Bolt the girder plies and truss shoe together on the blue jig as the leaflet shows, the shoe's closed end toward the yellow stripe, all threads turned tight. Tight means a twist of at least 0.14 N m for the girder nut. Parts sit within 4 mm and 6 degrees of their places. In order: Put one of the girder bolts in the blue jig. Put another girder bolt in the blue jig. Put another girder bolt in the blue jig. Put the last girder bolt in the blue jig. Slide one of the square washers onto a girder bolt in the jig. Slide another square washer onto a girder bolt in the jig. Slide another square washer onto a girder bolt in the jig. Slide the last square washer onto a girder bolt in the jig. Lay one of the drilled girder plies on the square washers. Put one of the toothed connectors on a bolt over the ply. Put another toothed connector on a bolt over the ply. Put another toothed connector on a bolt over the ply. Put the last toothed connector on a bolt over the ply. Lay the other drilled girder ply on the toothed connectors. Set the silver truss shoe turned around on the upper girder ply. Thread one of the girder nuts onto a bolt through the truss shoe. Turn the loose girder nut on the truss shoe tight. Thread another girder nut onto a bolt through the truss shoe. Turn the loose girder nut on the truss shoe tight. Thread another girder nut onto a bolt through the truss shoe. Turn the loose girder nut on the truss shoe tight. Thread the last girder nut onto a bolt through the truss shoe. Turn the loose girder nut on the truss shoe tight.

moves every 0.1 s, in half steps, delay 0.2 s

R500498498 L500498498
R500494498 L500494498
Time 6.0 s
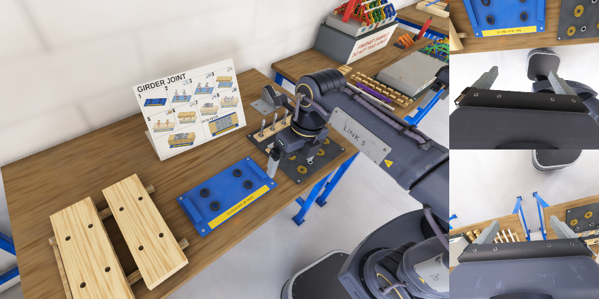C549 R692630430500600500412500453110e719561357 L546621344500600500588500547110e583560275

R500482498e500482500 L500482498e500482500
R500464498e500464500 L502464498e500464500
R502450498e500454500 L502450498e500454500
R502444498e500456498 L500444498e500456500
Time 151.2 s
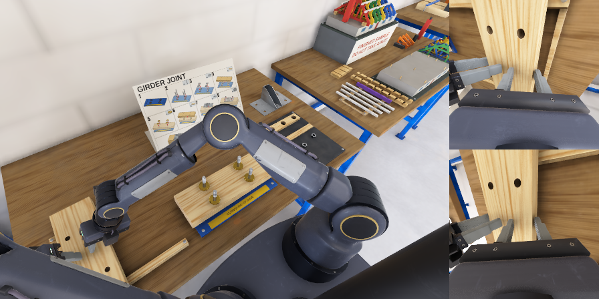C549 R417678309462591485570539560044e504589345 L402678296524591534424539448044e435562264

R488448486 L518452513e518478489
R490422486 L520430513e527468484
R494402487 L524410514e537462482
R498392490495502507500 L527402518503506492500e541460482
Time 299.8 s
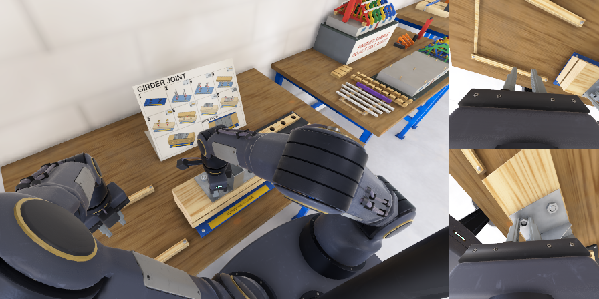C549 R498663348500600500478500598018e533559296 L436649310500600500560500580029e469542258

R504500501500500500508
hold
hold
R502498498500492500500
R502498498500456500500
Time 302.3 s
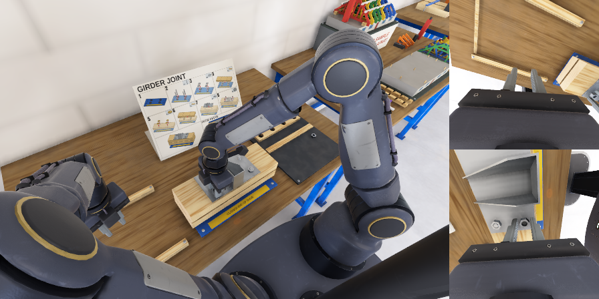C549 R498663349500600500566500425026e550547338 L436649311500600500560500580029e469542258

R502498500500392500500
R502498498500388500500
R502500500498388500500
R504500501498390500500
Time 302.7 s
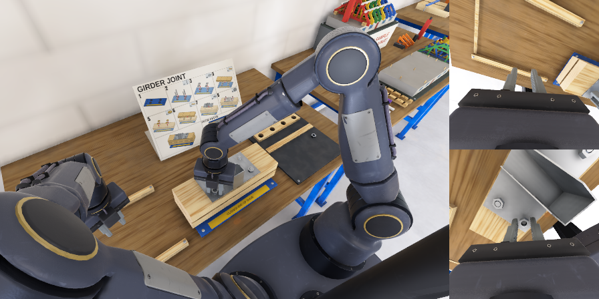C549 R498663348500600501600500494026e552549346 L436649310500600500560500580029e469542258

R502498500500398502500e511512532
R502498498500434502500
R502498498500476500500
R502500498500496500500
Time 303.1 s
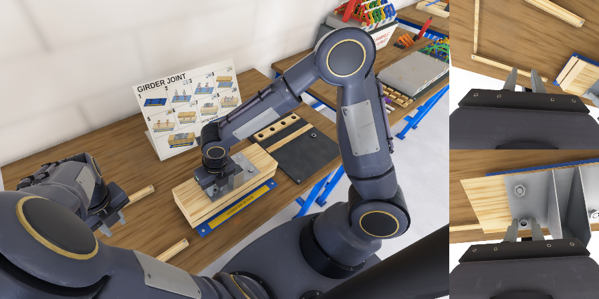C549 R498663349500600500577500564026e555551355 L436649311500600500560500580029e469542258

hold
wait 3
R504498499
hold
R502498498
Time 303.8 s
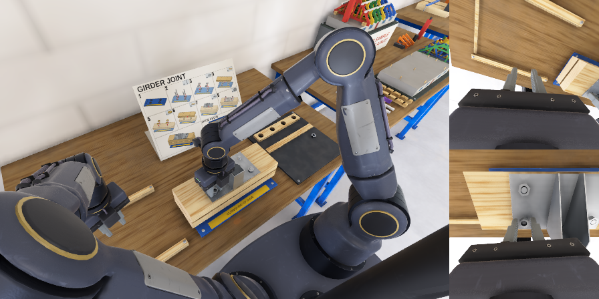C549 R498663348500600500574500568026e555552355 L436649311500600500560500580029e469542258

hold
hold
hold
R502498498500500500474
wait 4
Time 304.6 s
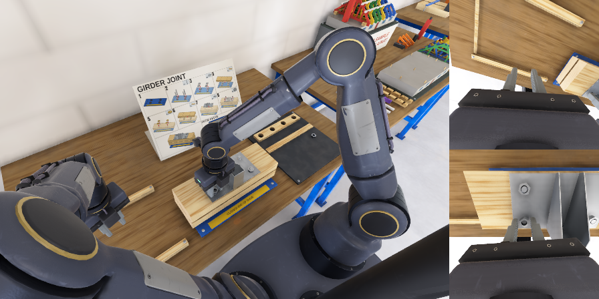C549 R498663348500600500574500568025e555552355 L436649311500600500560500580029e469542258

hold
R502498500500524500500
R502500500500568500500
R502500500500602500500
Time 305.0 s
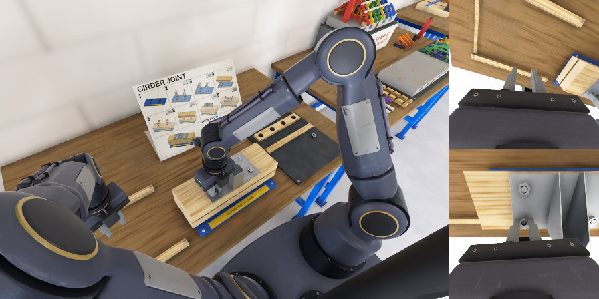C549 R498663348500600500575500567018e555552355 L436649311500600500560500580029e469542258

R504500501502614500500
R504500501502614500500
R504500501500612500500e485488455
R504500501500614500500
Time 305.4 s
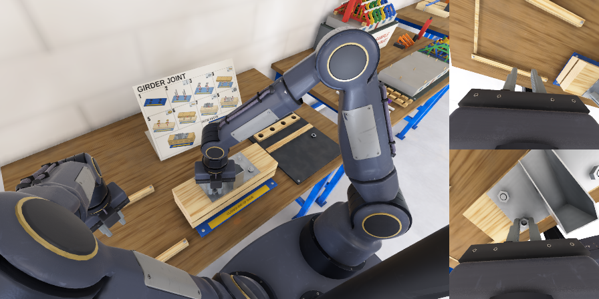C549 R498663348500600500600500502018e554549349 L436649310500600500560500580029e469542258

R504500499500612498500
R504500499500614498500
R504500499500614498500
R504500499500614500500
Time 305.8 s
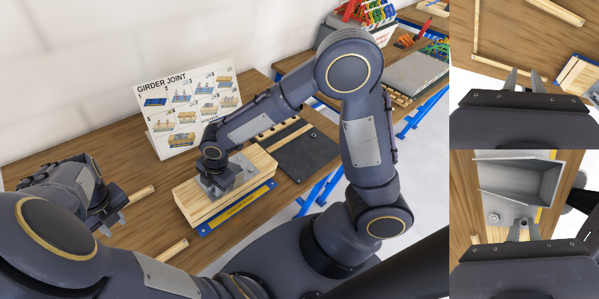C549 R498663348500600500569500428018e551547340 L436649311500600500560500580029e469542258

R504500499500614500500
R504500499500614500500e479502450
R504500499498612500500
R504500499498612500500
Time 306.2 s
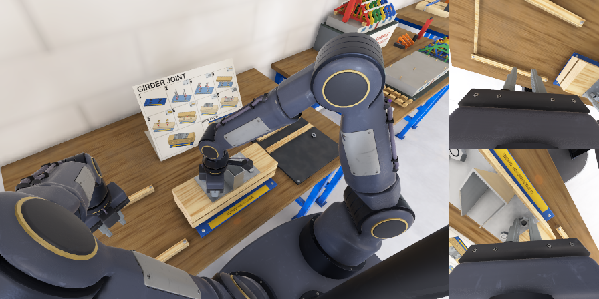C549 R498663348499600500494500400018e548546332 L436649311500600500560500580029e469542258

R504500499498616500500
R504500499500614498500
R504500499500614498500e476514446
R504500499500610500500
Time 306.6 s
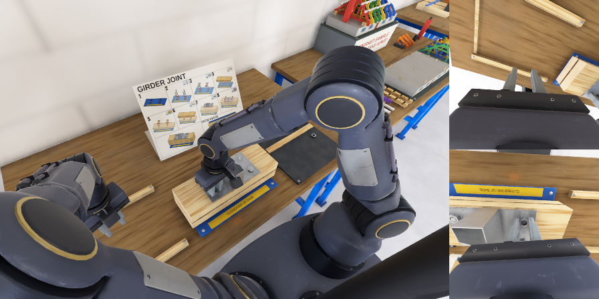C549 R498663348500600500422500438018e544547322 L436649311500600500560500580029e469542258

R504500499500614500500
R502500498500614500500
R502500498500614500500
R502500498500612500500e476526448
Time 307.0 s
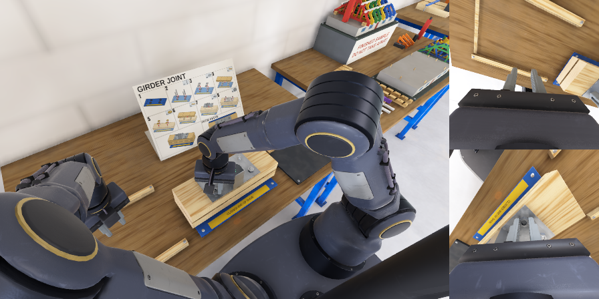C549 R498663348500600500401500514018e540550311 L436649311500600500560500580029e469542258

R502500498500614500500
R502500498500614500500
R502500498500614500500
R502498498500590500500
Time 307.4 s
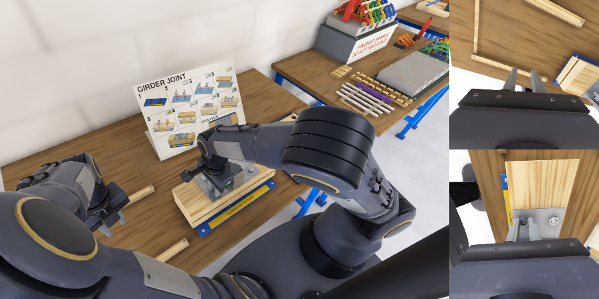C549 R498663348500600500443500582018e536555301 L436649311500600500560500580029e469542258

R502498498500546500500
hold
hold
R502498500500500502510
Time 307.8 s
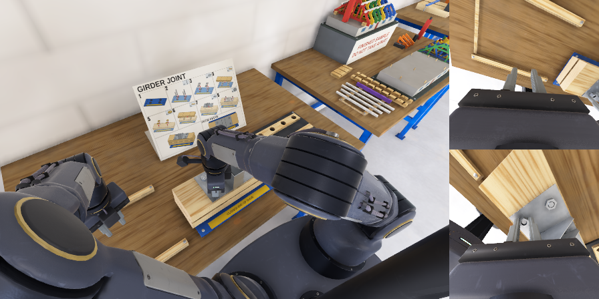C549 R498663348500600500490500600018e533560294 L436649311500600500560500580029e469542258

R502498500500500500508
R502498498500500500500
hold
R504500501500492502500e498502500
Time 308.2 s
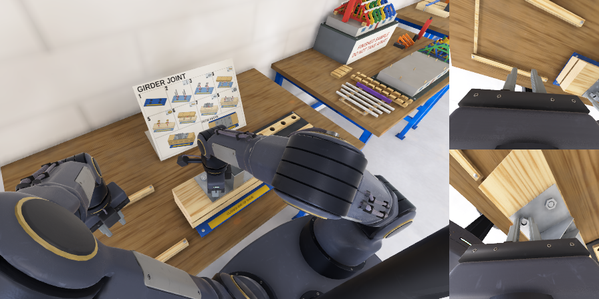C549 R498663348500600500490500600025e533560294 L436649311500600500560500580029e469542258

R504500501500454500500
R504500501500414500500
R502498500500394500500
R502498500500388500500
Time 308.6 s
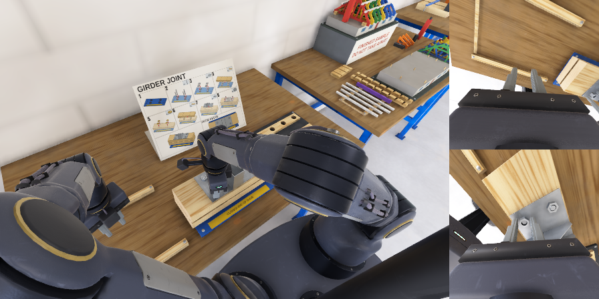C549 R498663348500600500470500595026e533559295 L436649310500600500560500580029e469542258

R502498498500390500500
R502498498500390500500
R502498498500390500500e518482543
R502498500500390500500
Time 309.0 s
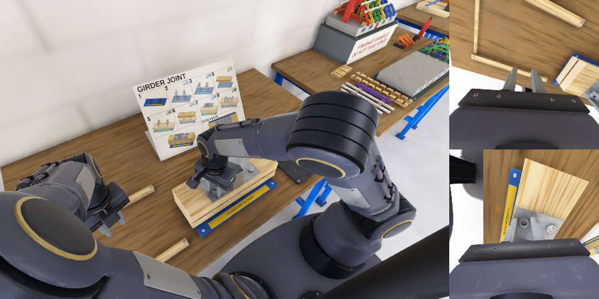C549 R498663348500600500410500544026e537553305 L436649311500600500560500580029e469542258

R502498498500390500500
R504498501500390500500
R504498501500392500500
R502498500500390500500e515492545
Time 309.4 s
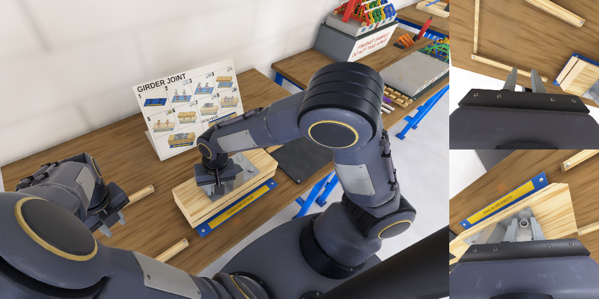C549 R498663348500600500406500466026e541549315 L436649311500600500560500580029e469542258

R502500498498390500500
R502500498500388500500
R502500500500388500500
R502498498500390500500
